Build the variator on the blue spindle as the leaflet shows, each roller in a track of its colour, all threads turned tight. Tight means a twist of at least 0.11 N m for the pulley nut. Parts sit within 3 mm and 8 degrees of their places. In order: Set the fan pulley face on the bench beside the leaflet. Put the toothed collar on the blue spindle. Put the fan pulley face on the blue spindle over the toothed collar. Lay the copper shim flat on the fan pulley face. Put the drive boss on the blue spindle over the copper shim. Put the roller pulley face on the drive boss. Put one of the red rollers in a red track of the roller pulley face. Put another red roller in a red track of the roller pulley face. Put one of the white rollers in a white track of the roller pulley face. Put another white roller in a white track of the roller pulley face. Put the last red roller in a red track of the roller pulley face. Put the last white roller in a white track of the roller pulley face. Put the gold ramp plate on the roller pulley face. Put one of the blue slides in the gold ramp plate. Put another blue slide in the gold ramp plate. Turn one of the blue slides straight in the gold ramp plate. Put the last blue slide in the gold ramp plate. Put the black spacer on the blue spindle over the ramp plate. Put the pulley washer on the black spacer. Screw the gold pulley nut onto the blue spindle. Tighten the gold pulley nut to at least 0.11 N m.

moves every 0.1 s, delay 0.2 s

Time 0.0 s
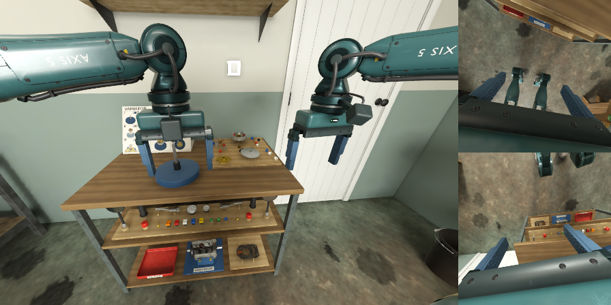C526 R552548333501600500403501477110e605493281 L476545322501600501597499523110e414504280 E488527

hold
R500497500 L500497500
R500491500e500491500 L500491500e500491500
R500482500e500482500 L500482500e500482500
R500475500e500476500 L500475500e500476500
R500473500e499476499 L500473500e501476500
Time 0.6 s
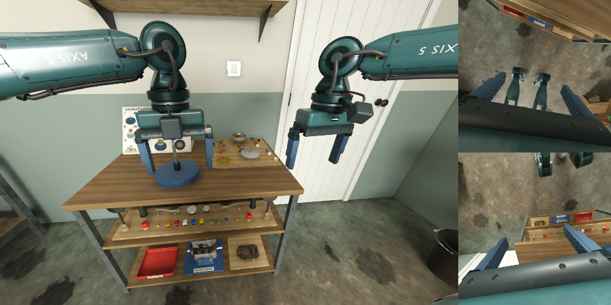C526 R552548333501600500403501477110e605494280 L476544322501600501597499523110e415505279 E488527

R500475500e499477499 L501475500e501477500
R500478500e500479500 L500479500e500478500
R500484500e501480501 L500484500e499480501
R500492500e501487501 L500492500e498487501
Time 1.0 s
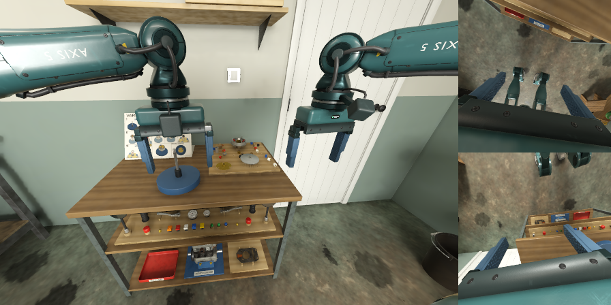C526 R552546333501600500403501477110e605493280 L476543322501600501597499523110e415504279 E488527

hold
hold
hold
hold
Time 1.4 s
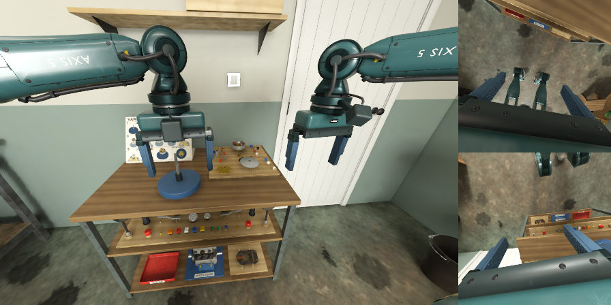C526 R552548333501600500403501477110e605493281 L476545322501600501597499523110e414504280 E488527

hold
B502498505
B506494513
B511489524
L500500501 B516485535
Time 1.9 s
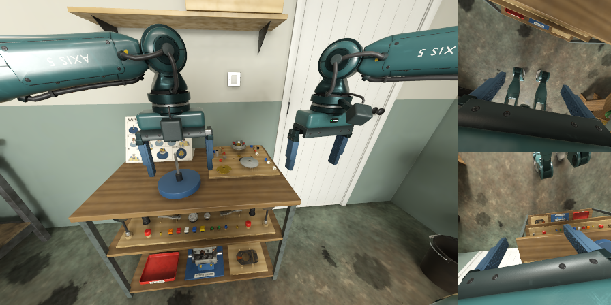C526 R552548333501600500403501477110e605493281 L476545322501600501597499523110e414504280 E488527

B521481546
B525478555
B529474562
B532472569
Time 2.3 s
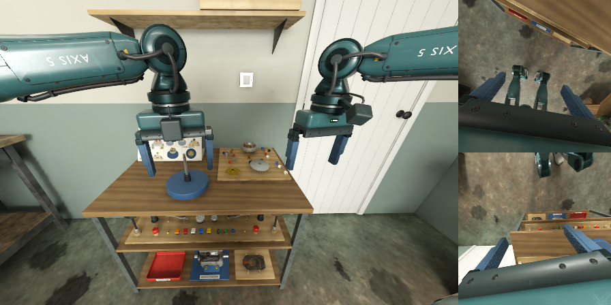C526 R552548333501600500403501477110e605493281 L476545322501600501597499523110e414504280 E488527

B535470575
B537468579
B538467582
B539467583
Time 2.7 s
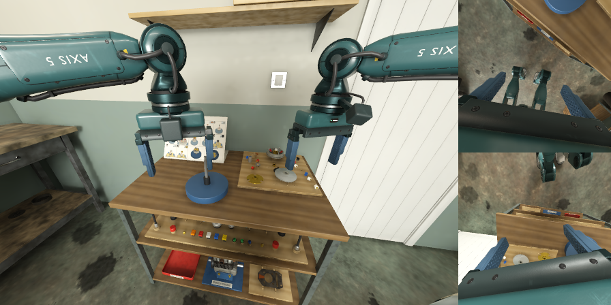C526 R552548333501600500403501477110e605493286 L476545322501600501597499523110e414504279 E488527

B539467584
B539467582
B537468579
B535470574
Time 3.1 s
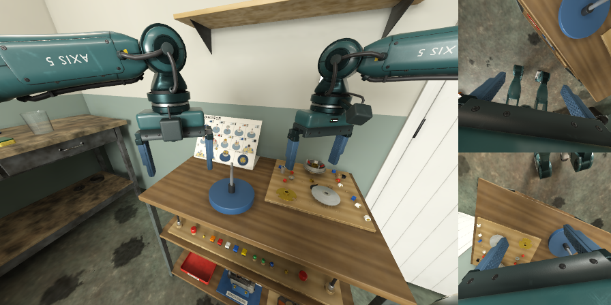C526 R552548333501600500403501477110e605493281 L476545322501600501597499523110e414504279 E488527

B532472569
B529475563
B524478554
B520481545
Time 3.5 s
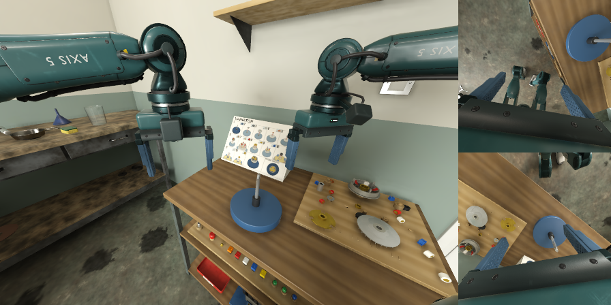C526 R552548333501600499403501477110e605493281 L476545322501600501597499523110e414504279 E488527

B516485535
B511489525
B506494514
hold
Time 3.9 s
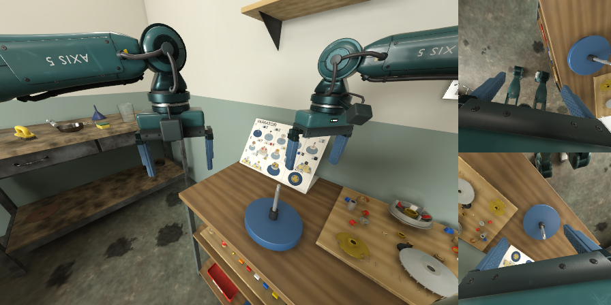C526 R552548333501600499403501477110e605493282 L476545322501600501597499523110e414504279 E488527

hold
hold
hold
hold
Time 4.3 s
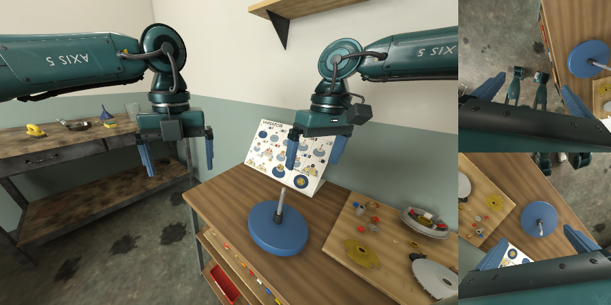C526 R552548333501600500403501477110e605493281 L476545322501600501597499523110e414504280 E488527

E493499
E473497
E446494
E430493
E434493
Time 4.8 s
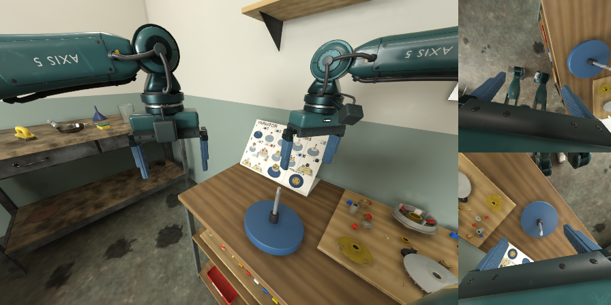C526 R546548335501600500404501472110e602493286 L471545320501600501596499528110e412504275 E485527

hold
hold
hold
hold
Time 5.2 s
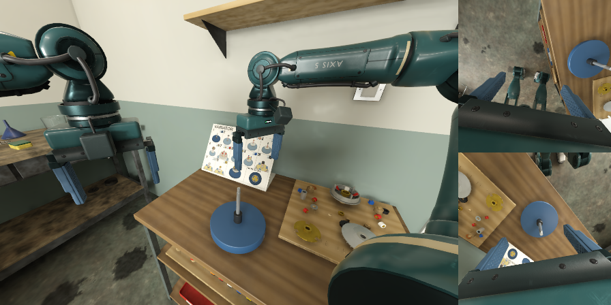C524 R518549343501600500414501449110e585493309 L449546309500600501586499551110e403504250 E470525

hold
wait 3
R502500501500501500500
R505499503501504500500
R509498506502508499500
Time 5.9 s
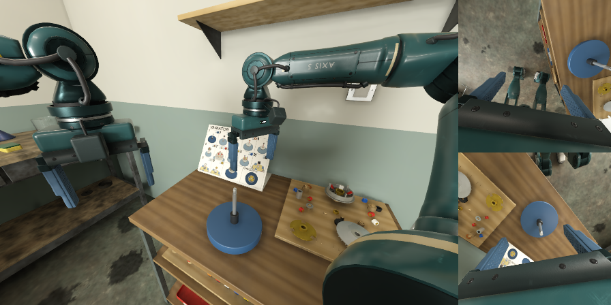C524 R517549343501600500414501448110e584493310 L448546309500600501586499552110e403504249 E470525

R513498508503512499500e505496492
R518497510504515499500e507495488
R523496511506519499500e509496486
R528495513506522498500e511497485
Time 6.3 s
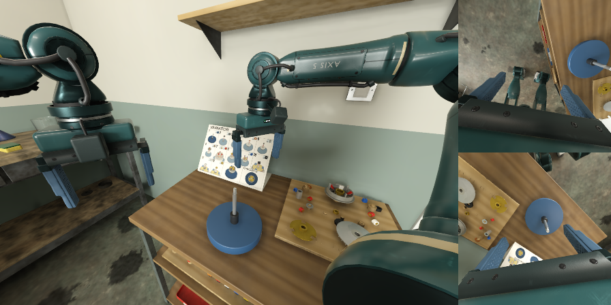C524 R522548346502600503408503460110e586493308 L448546309500600501586499552110e403504249 E470525

R533495514507525499500e513497483
R537495514507528500500e515498481
R541495513508531500500e516499479
R546495512508534501500e517501477
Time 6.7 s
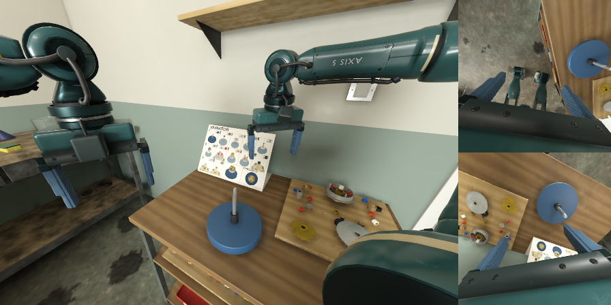C524 R534546351506599511401507492110e591492302 L448546309500600501586499552110e403504249 E470525

R550496510508536502500e518502475
R554497508508538503500e519505474
R556500505509540504500e520507473
R557503502509541505500e521510472
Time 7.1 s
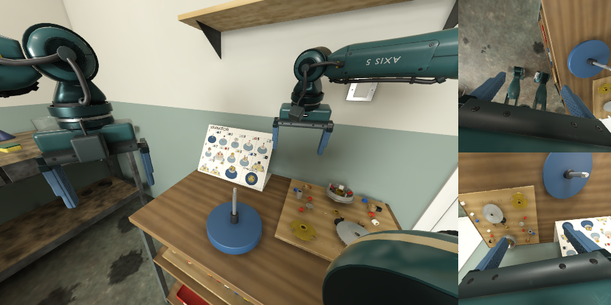C524 R553545356510598518409502541110e598492293 L448546309500600501586499552110e403504249 E470525

R558507499508541506500e520512473
R558511496507542507500e520515473
R556515492507542508500e520518474
R553520489506541509500e520522475
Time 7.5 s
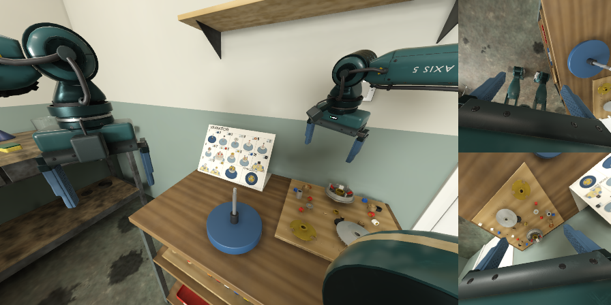C524 R579547357515596523454487588110e609498279 L448546309501600501586499552110e403504249 E470525

R549525487505540509500e518523476
R544529486504539510500e517526478
R539532485503538510500e515527481
R533536485502537510500e514528483
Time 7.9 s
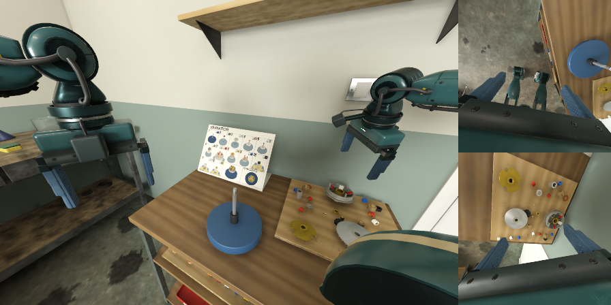C524 R597555353515596522504477597110e615505271 L448546309500600501586499552110e403504249 E470525

R527538486501535510500e513529486
R521539487501532510500e511530488
R516539487500530509500e509529490
R510539488499528508500e508529491
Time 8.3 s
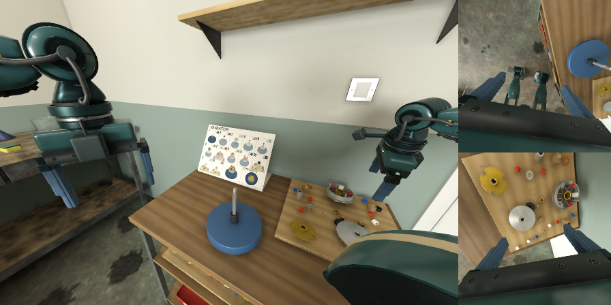C524 R611570347511598518554479581110e622517264 L448546309500600501586499552110e403504249 E470525

R505537490499525508500e506526495
R502535491499522508500e505526494
R499532492498520507500e504524496
R497528494498517506500e503522498
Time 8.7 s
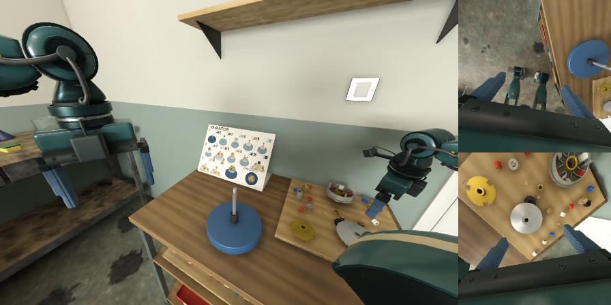C524 R615586343506599514583487554110e625529260 L448546309500600501586499552110e403504249 E470525

R496525495498515505500e502518499
R495522496498513504500e501514501
R495518497499510503500e501514499
R496514498499507503500e501513499
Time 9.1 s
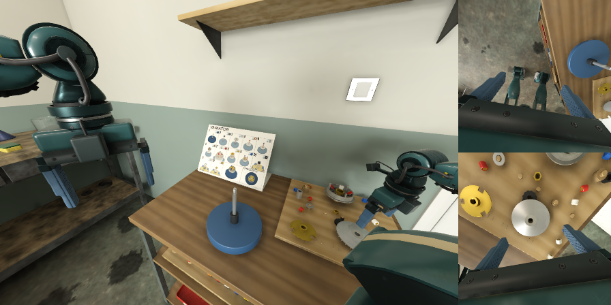C524 R614598340501599511594495533110e626538259 L448546309500600501586499552110e403504249 E470525

R497509499499505502500e501507499
R498506499499503501500
hold
hold
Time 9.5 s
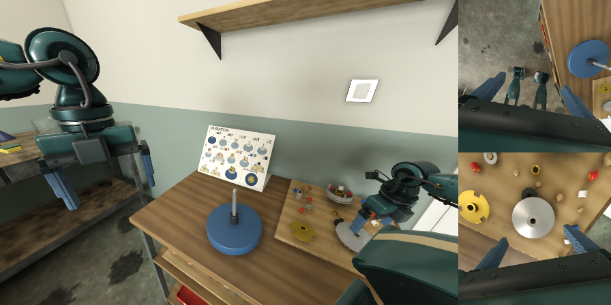C524 R612604339499600510597499523110e627544259 L448547309500600501586499552110e403505250 E470525

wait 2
R501510496
R502519492
R502523491500501500500
R501519494
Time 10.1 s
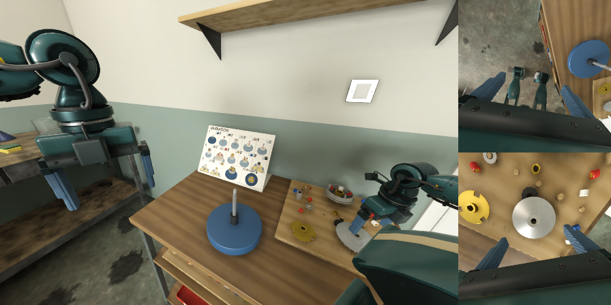C524 R612605339499600510597499523110e627544259 L448547309500600501586499552110e403505249 E470525

R500512496
hold
hold
hold
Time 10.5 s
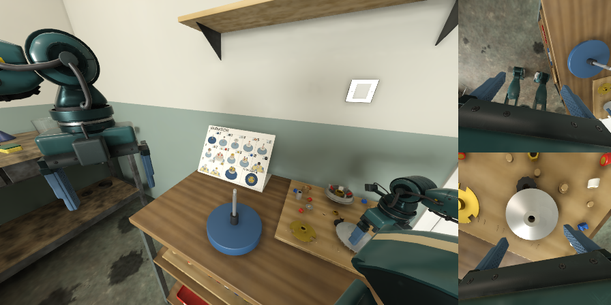C524 R613613336499600510598499522110e627544257 L448547309500600501586499552110e403505249 E470525

R500509501500500499500
R501518501500500498500e501504506
R501523501499500498500e501505507
R500520501
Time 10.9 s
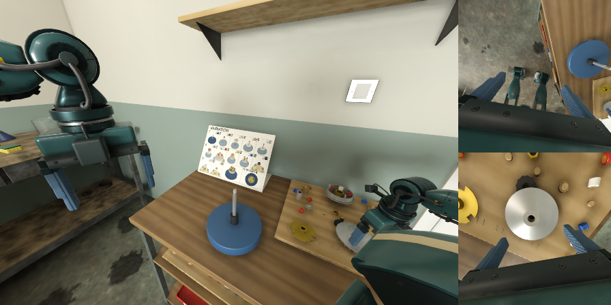C524 R613615336500600510598498522110e627544258 L448547309500600501586499552110e403505250 E470525

R499514503
R499507505
hold
R500501502
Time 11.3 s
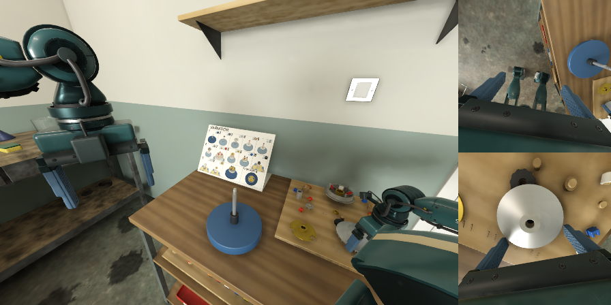C524 R613622337501600509597497522110e627545261 L448546309500600501586499552110e403504249 E470525

hold
R500500500
hold
R500500501
R500500503
R499500504
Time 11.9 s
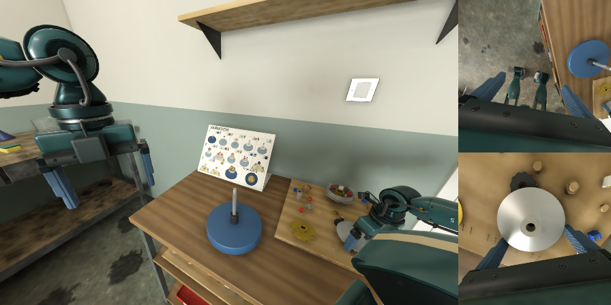C524 R613622338501600509597497522110e627545262 L448546309500600501586499552110e403504249 E470525

R499500504
R499500503
hold
hold
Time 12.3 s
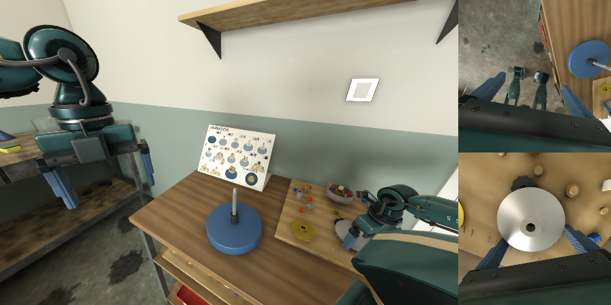C524 R612622339501600509597497522110e627545263 L448546309500600501586499552110e403504249 E470525

R500500500
R500500500500499500500
R502500499501495499500
R503500499501490499500
R504500499501487499500
R504500500500487499500
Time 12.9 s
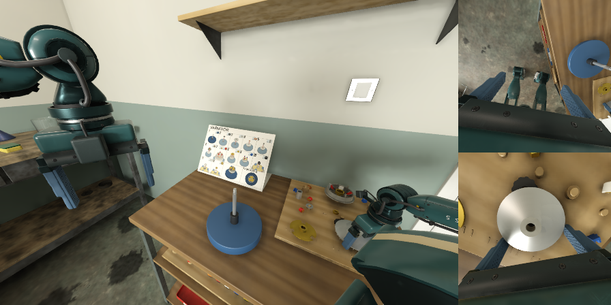C524 R612622339501600510597496525110e627545263 L448546309500600501586499552110e403504249 E470525

R502500502500489499500e500502501 Le499500500
R500500503500491499500
R500500503
hold
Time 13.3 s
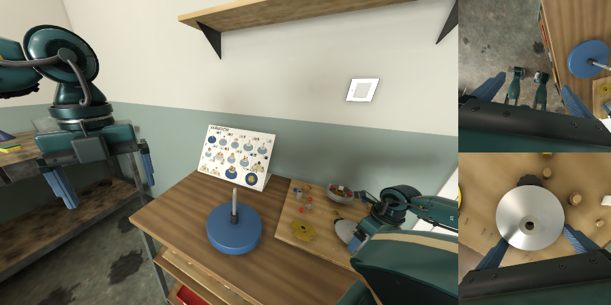C524 R614623339501600510591495541110e627545263 L448546309500600501586499552110e403505249 E470525

hold
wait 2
R499500502
R498500503
R498500504
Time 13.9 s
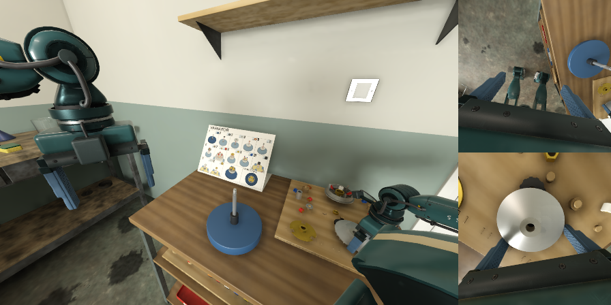C524 R614623340501599510589495545110e627545264 L448546309500600501586499552110e403505250 E470525

R499500503
hold
hold
hold
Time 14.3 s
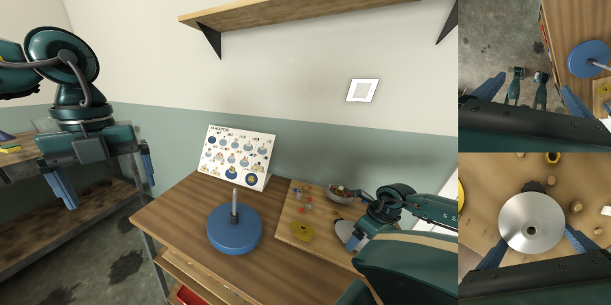C524 R613623341501600510589495545110e627545265 L448546309500600501586499552110e403505250 E470525

R500500500500500500494
hold
hold
R500500500500500500492
R500498500
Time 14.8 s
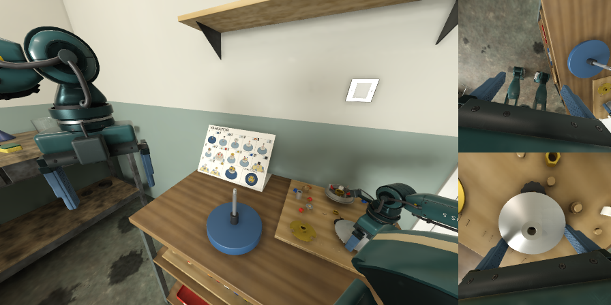C524 R613623341501599510589495545109e627545265 L448546309500600501586499552110e403505250 E470525

R500494499
R500492499
hold
hold
hold
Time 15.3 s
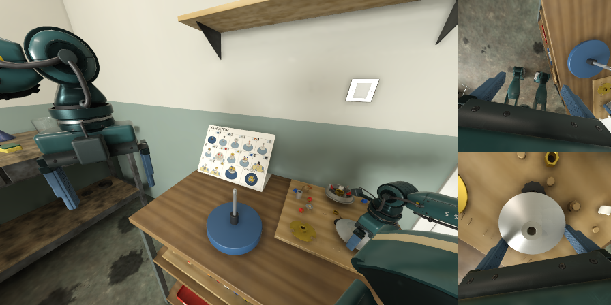C524 R613621341501600510589495545109e627545264 L448546309500600501586499552110e403505250 E470525

R498487502
R493476505e500499501
R479478514499500500500e500501514
R465488524e498502533
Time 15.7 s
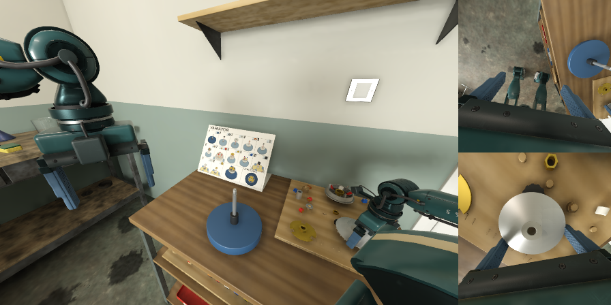C524 R612618342501600510589495545109e627544264 L448546309500600501586499552110e403505249 E470525

R457497530498499500500e496501543
R456500530498499500500e493501547
R456503530e489502548
R455503530498500500500
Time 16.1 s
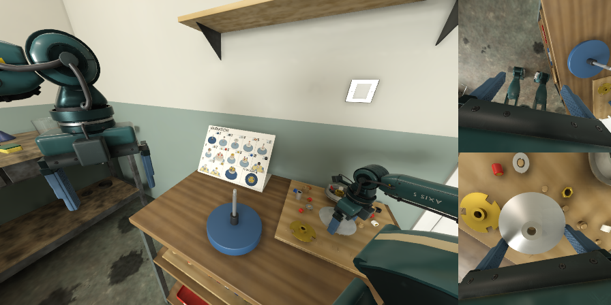C524 R598614351501600508589495546109e626545275 L448547309500600501586499552110e403505250 E470525

R455503531
R456503531498500501500
R456503531
R456502530499500501500
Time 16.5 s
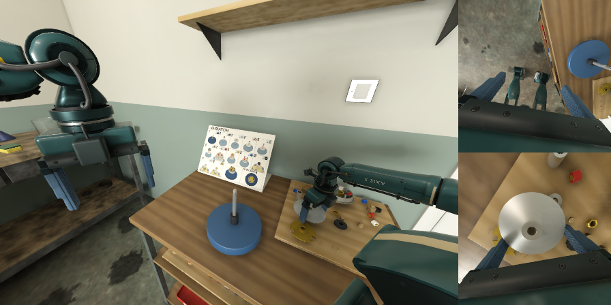C524 R579616363501600505589496546109e620546295 L448547309500600501586499552110e403505249 E470525

R456502531499500500500
R456502531498500500500
R456503531e462500540
R458504530499500500500
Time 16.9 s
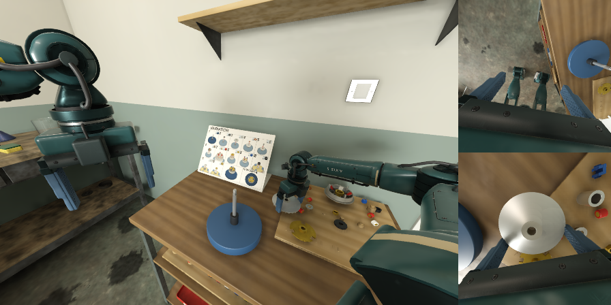C524 R560617376501600502589498546109e608546314 L448547309500600501586499552110e403505250 E470525

R469512522
R481522513
R494523505
R499515502
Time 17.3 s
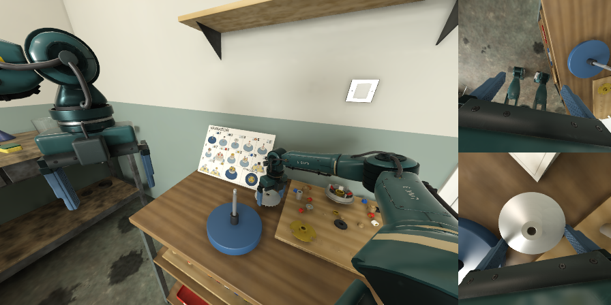C524 R545621386501600500589499546109e592547328 L448547309500600501586499552110e403505249 E470525

R501507500
hold
hold
hold
